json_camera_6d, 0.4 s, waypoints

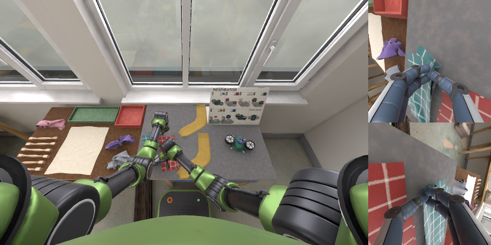R -188 270 890, -66 54 51, -70 -21 -68, 0, tips 0 -11 144, 12 0 145, -12 -2 145. L -219 95 1000, -59 50 63, 79 22 57, 0, tips 0 5 145, 12 -7 146, -12 -5 146. Base. Head 0 57. Camera 1682, 0 -54 -84
{"right": {"position": [-0.188, 0.270, 0.890], "rotation": [0.258, 0.813, -0.522, -0.701, -0.214, -0.680], "gripper": 0.000, "thumb": [0.000, -0.011, 0.144], "index": [0.012, 0.000, 0.145], "middle": [-0.012, -0.002, 0.145]}, "left": {"position": [-0.219, 0.095, 1.000], "rotation": [-0.142, -0.836, 0.530, 0.794, 0.224, 0.566], "gripper": 0.000, "thumb": [0.000, 0.005, 0.145], "index": [0.012, -0.007, 0.146], "middle": [-0.012, -0.005, 0.146]}, "base": [0.000, 0.000, 0.000], "head": [0.002, 0.999]}

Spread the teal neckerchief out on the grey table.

{"right": {"position": [-0.188, 0.270, 0.892], "rotation": [0.258, 0.814, -0.521, -0.701, -0.214, -0.681], "gripper": 0.000, "thumb": [0.000, 0.006, 0.135], "index": [0.012, -0.012, 0.138], "middle": [-0.012, -0.015, 0.137]}, "left": {"position": [-0.218, 0.095, 1.002], "rotation": [-0.137, -0.837, 0.529, 0.791, 0.229, 0.567], "gripper": 0.000, "thumb": [0.000, -0.016, 0.133], "index": [0.012, 0.009, 0.138], "middle": [-0.012, 0.011, 0.138]}, "base": [0.000, 0.000, 0.000], "head": [0.002, 0.999]}
